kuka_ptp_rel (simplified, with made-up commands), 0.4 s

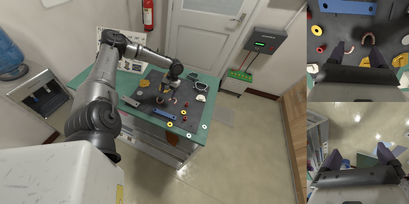R joints 99 62 -89 109 97 -98 47, 479 -335 299, 0 0 -100, 0 -100 0, 94. L joints 33 93 -58 99 104 -76 -129, 320 568 98, -20 -22 -95, -76 65 0, 67. Torso joints 414. Base. Head 83 53. Camera 169 74 676, 7 60 -80, 99 -12 0

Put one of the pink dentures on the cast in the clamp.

L: PTP_REL {A1 1.34, A2 -7.97, A3 2.06, A4 -5.97, A5 -5.95, A6 -5.08, A7 -5.62}
